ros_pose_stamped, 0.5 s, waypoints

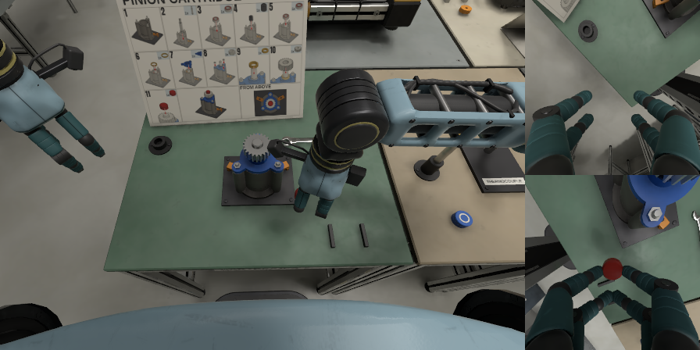R 313 -101 116, 0 0 -100, 92 -39 0, 21, tips 19 -19 130, 19 19 131, -19 6 127, -19 -6 127. L 368 291 215, 0 0 -100, -67 -74 0, 54, tips 19 35 131, 19 -35 131, -19 -35 131, -19 35 131. Base. Camera 119 -2 543, 49 -1 -87, -3 -100 0
right_pose: {position: {x: 0.3129, y: -0.1008, z: 0.1162}, orientation: {x: -0.833, y: -0.554, z: -0.002, w: 0.001}}
right_gripper: {position: 0.0214}
right_thumb: {thumb_x: 0.0187, thumb_y: -0.0186, thumb_z: 0.1303}
right_index: {index_x: 0.0186, index_y: 0.0190, index_z: 0.1308}
right_middle: {middle_x: -0.0186, middle_y: 0.0056, middle_z: 0.1268}
right_ring: {ring_x: -0.0186, ring_y: -0.0057, ring_z: 0.1267}
left_pose: {position: {x: 0.3684, y: 0.2914, z: 0.2154}, orientation: {x: -0.933, y: 0.360, z: -0.002, w: 0.000}}
left_gripper: {position: 0.0542}
left_thumb: {thumb_x: 0.0191, thumb_y: 0.0355, thumb_z: 0.1306}
left_index: {index_x: 0.0186, index_y: -0.0350, index_z: 0.1310}
left_middle: {middle_x: -0.0186, middle_y: -0.0354, middle_z: 0.1307}
left_ring: {ring_x: -0.0186, ring_y: 0.0354, ring_z: 0.1307}
base: {forward: 0.0000, left: 0.0000, turn_left: 0.000}

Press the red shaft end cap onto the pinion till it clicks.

right_pose: {position: {x: 0.3952, y: -0.0264, z: 0.1941}, orientation: {x: -0.833, y: -0.554, z: 0.001, w: -0.002}}
right_gripper: {position: 0.0064}
right_thumb: {thumb_x: 0.0187, thumb_y: -0.0040, thumb_z: 0.1252}
right_index: {index_x: 0.0186, index_y: -0.0045, index_z: 0.1208}
right_middle: {middle_x: -0.0186, middle_y: -0.0029, middle_z: 0.1228}
right_ring: {ring_x: -0.0186, ring_y: 0.0028, ring_z: 0.1227}
left_pose: {position: {x: 0.3688, y: 0.2923, z: 0.2150}, orientation: {x: -0.933, y: 0.360, z: -0.002, w: 0.000}}
left_gripper: {position: 0.0544}
left_thumb: {thumb_x: 0.0191, thumb_y: 0.0358, thumb_z: 0.1306}
left_index: {index_x: 0.0186, index_y: -0.0360, index_z: 0.1310}
left_middle: {middle_x: -0.0186, middle_y: -0.0358, middle_z: 0.1308}
left_ring: {ring_x: -0.0186, ring_y: 0.0356, ring_z: 0.1307}
